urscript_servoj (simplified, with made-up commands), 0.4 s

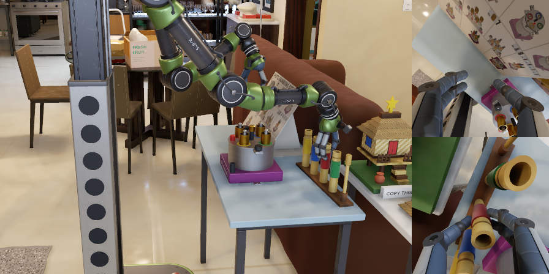R joints -14 31 58 16 -55 153, 682 -49 876, -4 -3 -100, -81 -59 5, 24, tips 0 -21 145, 12 19 146, -12 20 147. L joints 27 8 114 39 -104 123, 490 359 1010, 0 1 -100, 70 -72 -1, 45, tips 0 32 146, 12 -30 147, -12 -31 147. Torso joints 709. Base. Camera 103 -1559 1501, 9 94 -34, 100 -9 1
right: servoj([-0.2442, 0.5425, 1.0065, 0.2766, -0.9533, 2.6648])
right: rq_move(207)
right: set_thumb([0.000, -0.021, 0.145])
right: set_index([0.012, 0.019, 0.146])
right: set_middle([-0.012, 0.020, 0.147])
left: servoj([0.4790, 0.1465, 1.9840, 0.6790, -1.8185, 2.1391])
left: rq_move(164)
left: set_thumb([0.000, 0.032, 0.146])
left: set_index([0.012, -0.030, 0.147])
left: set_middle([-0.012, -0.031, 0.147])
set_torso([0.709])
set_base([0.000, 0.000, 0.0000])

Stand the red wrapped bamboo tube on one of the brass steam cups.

right: servoj([-0.2454, 0.5334, 1.1207, 0.2582, -1.0541, 2.6991])
right: rq_move(237)
right: set_thumb([0.000, -0.004, 0.138])
right: set_index([0.012, 0.007, 0.142])
right: set_middle([-0.012, 0.007, 0.142])
left: rq_move(163)
left: set_middle([-0.012, -0.032, 0.147])
set_base([0.000, 0.000, -0.0002])
